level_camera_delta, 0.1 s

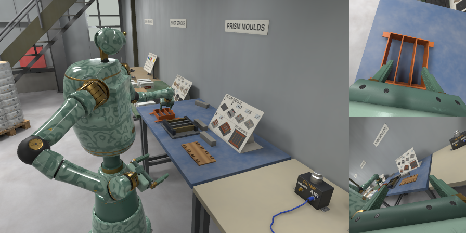R -80 568 813, 64 7 77, 69 39 -61, 110. L -79 712 1860, -17 83 53, 95 0 30, 75. Base. Camera 807, 0 39 92, 100 0 0

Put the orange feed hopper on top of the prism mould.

R500500500 L496506509501496500500
